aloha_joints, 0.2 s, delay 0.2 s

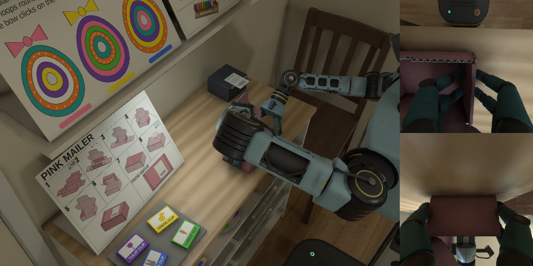R joints 24 38 -36 94 -85 67 19, 455 -79 35, -1 82 -57, -100 -1 0, 108, tips 19 -68 130, 19 56 133, -19 55 132, -19 -71 128. L joints 106 16 -131 94 -74 52 159, 456 60 31, 0 -4 -100, -2 100 -4, 14, tips 19 18 129, 19 -12 128, -19 -12 128, -19 18 129. Torso joints 702. Base. Camera 46 809 1066, 41 -54 -73, -80 -60 -1
[1.845, 0.273, -2.282, 1.646, -1.284, 0.903, 2.772, 0.12, 0.019, 0.018, 0.129, 0.019, -0.012, 0.128, -0.019, -0.012, 0.128, -0.019, 0.018, 0.129, 0.411, 0.671, -0.628, 1.632, -1.489, 1.175, 0.335, 0.97, 0.019, -0.068, 0.130, 0.019, 0.056, 0.133, -0.019, 0.055, 0.132, -0.019, -0.071, 0.128, 0.702, 0.000, 0.000, 0.000]

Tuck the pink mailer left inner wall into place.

[1.833, 0.283, -2.291, 1.645, -1.290, 0.894, 2.761, 0.00, 0.019, 0.009, 0.127, 0.019, -0.003, 0.125, -0.019, -0.002, 0.125, -0.019, 0.004, 0.125, 0.415, 0.667, -0.631, 1.628, -1.488, 1.179, 0.332, 0.80, 0.018, -0.058, 0.133, 0.019, 0.039, 0.135, -0.019, 0.038, 0.135, -0.019, -0.052, 0.134, 0.701, 0.000, 0.000, 0.000]
